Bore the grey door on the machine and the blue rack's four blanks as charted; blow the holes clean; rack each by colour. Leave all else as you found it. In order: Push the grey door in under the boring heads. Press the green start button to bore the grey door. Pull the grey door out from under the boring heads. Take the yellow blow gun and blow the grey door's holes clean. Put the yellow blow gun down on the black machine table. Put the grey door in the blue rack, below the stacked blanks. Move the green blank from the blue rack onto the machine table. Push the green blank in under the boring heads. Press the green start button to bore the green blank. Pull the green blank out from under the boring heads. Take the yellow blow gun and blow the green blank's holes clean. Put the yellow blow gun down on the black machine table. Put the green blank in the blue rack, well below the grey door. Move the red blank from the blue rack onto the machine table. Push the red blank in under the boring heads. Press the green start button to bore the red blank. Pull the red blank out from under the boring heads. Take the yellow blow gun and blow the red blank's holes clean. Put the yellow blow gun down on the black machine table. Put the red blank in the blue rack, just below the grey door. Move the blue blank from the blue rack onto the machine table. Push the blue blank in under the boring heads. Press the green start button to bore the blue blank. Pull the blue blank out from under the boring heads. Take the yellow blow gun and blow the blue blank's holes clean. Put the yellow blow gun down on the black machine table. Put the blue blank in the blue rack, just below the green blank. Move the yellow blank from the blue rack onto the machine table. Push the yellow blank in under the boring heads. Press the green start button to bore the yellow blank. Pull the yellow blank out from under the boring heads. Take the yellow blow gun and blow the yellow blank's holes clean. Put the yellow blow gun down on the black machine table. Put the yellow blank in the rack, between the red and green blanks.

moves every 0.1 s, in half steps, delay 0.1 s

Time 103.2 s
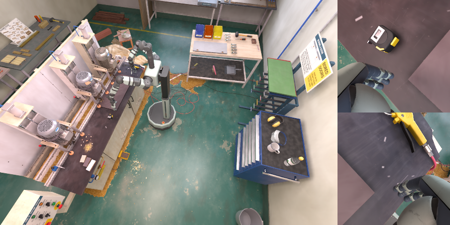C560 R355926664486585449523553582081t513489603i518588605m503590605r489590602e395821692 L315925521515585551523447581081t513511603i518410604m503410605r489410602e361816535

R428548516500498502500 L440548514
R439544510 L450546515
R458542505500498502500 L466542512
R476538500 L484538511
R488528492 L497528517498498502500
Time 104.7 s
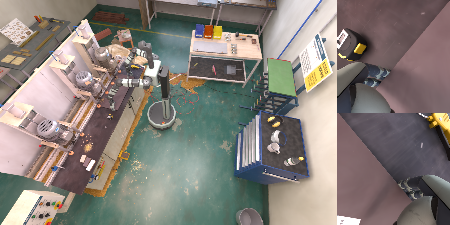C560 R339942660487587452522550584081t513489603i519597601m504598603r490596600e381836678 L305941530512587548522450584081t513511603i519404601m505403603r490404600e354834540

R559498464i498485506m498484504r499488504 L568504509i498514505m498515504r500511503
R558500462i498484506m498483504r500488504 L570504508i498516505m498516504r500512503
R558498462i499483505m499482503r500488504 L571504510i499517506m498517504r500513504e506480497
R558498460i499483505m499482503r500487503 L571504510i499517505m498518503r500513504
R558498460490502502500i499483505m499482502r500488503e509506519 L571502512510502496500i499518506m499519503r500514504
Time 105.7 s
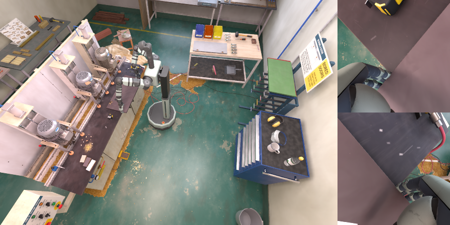C560 R372942653487587453522549584081t513490603i518591603m503592605r490591602e387833687 L337941521512587547523451584081t513511603i517408603m503407605r489409602e358821535

R522498464i499482505m499481502 L537502528i500521505
R509498468r500489502 L523502530i500521505m500522501
Rm500480502 Li500522505m500523501
Ri499481505 Lr501515503
Rr501489502 Li500522505m500523501
Rt500506501i500489503m500488501r501494501 Li500522505m500523501r502514503
R496498476t500507502i500496502m500495501r500498501 L511500529i500523505m500523501
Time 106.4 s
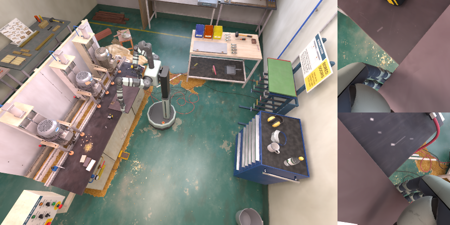C560 R377942651487587453522549584081t513490603i518590604m503591605r489590602e387834687 L342942520512587547523451584081t513511603i517409604m503408605r489410602e359820534

R497498482t500511503i500493503 L508500523m500523501
R500498498i500492503r500497501 L506502509m500522501
R504498511m500492502 L501498496
R508486521i500491503 L498486490i500515502m500515500r500506501
R508472525496498501500 L497470484i500509501m500509500r499500500
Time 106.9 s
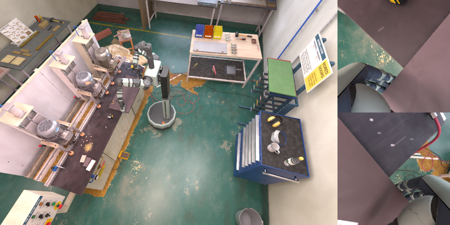C560 R378942653487586450522551583079t513501606i518592603m503593605r489592601e389833690 L341942518513586550522449583077t513511603i518421607m503421606r491421605e359821531

R503458530500490502500m500497500 L497456484506498499500i500503500m500502500r499490498
R498454533507480505500t500502500i500498501m500498500r500499500 L498450486510494500500i500492499m500490500r499488498
R485464541514460510500t500503500i500498501m500498500 L494456489516492501500i500484497m500483499r500491498
R474478549520442511500t500494498i500497500r500497500e516480509 L490470491522488500500i500485497m500485499
R467490556525432514500t500494498m500496500r500495500 L487482494526486500500
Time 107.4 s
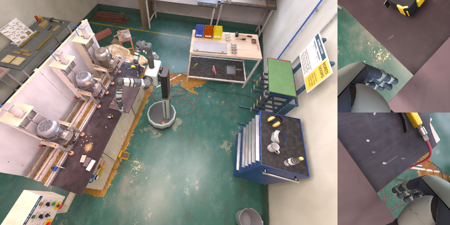C560 R377933661492587452505549587069t513504607i518584606m503586606r490588602e395824695 L340931514511581557519442579078t513511603i518420607m503420606r490412603e364814525

R464498561525426516500i500499499 L485486496531486501500
R466500561527424516500i500499499m500496499r500495500 L486488498531484501500i500497499
R468500562527422516500t500514501i500493501m500497500r500497500 L487488498529484501500m501499500
R468500562527422516500t501531498i499483501m500492500 L487488498529484501500
R468500562527422518500t500497499i500501500m500499500e552506544 L488488500531484501500m500499500
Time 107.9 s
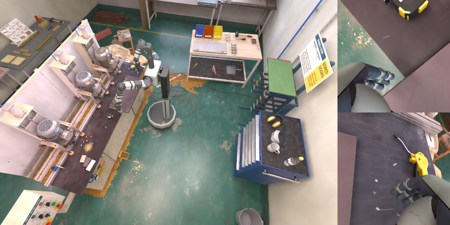C560 R368932676505596471447527580070t513498605i518580605m503582605r490582602e402823701 L335927514503565576510424565081t513511603i518412605m503411606r490410602e370816509

R472500560525422516500i500507499e543492527 L488490500529486501500
R475500557523424514500e541494523 L489492498527486502500
R483498554516422511500e550506532 L489492498527486502500
R492496550510418509500m500501500 L489490498524486500500
R500496547503416506500t500499500 L492490499520488501500
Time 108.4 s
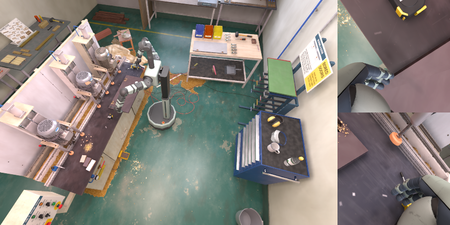C560 R360932695502600498402503520069t513499604i517580605m503580605r490581602e416823711 L331924513490540591503409540081t513511603i518411604m503410606r490410602e377823496

R502496546501416504500 L494492501520490501500
R503496544500416502500 L492494501520490501500
R505498542500416500500 L492494499520490501500
R505496542500416500500 L492494499520488501500
R505496542500418500500 L492494499518488501500
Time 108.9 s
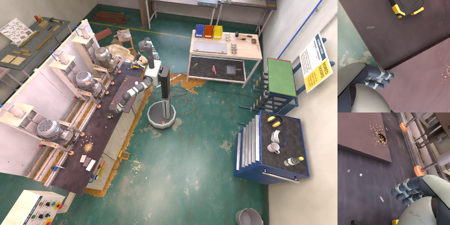C560 R359932708500600500417500445070t513498604i517580605m503581605r490581602e419827714 L328921513480521596500402522081t513511603i518411604m503410606r490410602e383831488

R507496541500420500500 L494492499518490501500
R506498537500426500500 L494492501518492501500
R507498529500444500500 L496494501514494502500
R505498519502464500500 L498496498508494501500
R504498510502482500500 L502496500
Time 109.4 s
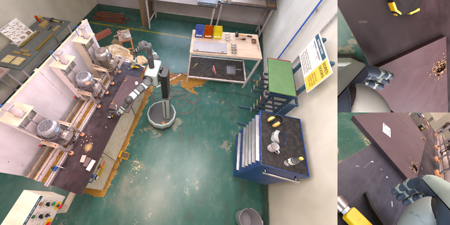C560 R360931718500600500472500404070t513498604i517580605m503581605r490581602e410840712 L325919513472505596499400505081t513511603i518411604m503410606r490410602e388839483

hold
hold
hold
R502506498500504500500
R503516495500506500500
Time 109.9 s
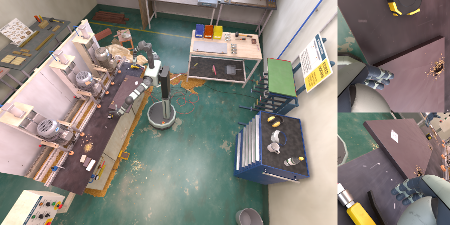C560 R360931719500600500479500402070t513498604i517580605m503581605r490581602e409841711 L325919513471504595499400504081t513511603i518411604m503410606r490410602e389839482

R506530489498510500500
R506540485498514500500
R506544487500514500500
R504542489500510500500
R503536493500506500500
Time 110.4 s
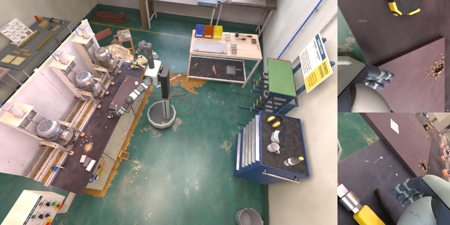C560 R361941716500600500469500405070t513498604i517580605m503581605r490581602e409846711 L325919513471504595499400504081t513511603i518411604m503410606r490410602e389839482

R503530495
R504526497
R502522500
R502516500
R502510500
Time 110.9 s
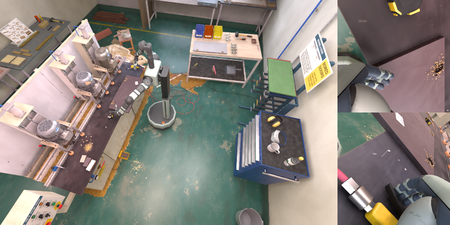C560 R361949716500600500467500405070t513498604i517580605m504580605r490581602e408853711 L325919513471504596499400504081t513511603i518411604m503410606r490410602e388839482

hold
hold
hold
R504502501t500498500i500503500m499504501r500502500
R504496501t500496500i500504500m499507501r500504500
Rm499507501
